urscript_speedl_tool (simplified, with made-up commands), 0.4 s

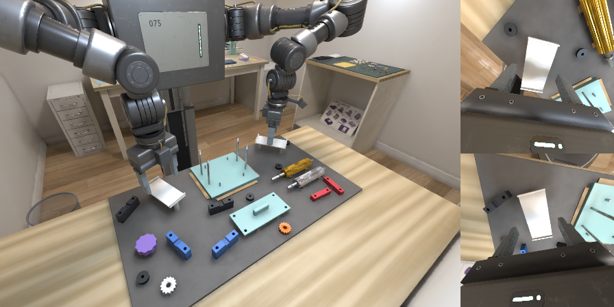R -181 397 415, 0 100 0, 59 0 80, 80. L 165 417 683, 0 100 0, -32 0 -95, 80. Base. Camera 497, 1 59 80, 100 -1 0

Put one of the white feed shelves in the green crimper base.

right: speedl(in_tool([0.000, 0.000, 0.000, 0.00, 0.00, 0.00]), a=5)
right: rq_move(70)
left: speedl(in_tool([-0.001, 0.000, 0.060, 0.00, 0.00, 0.00]), a=5)
left: rq_move(70)
set_base([0.000, 0.000, 0.000])
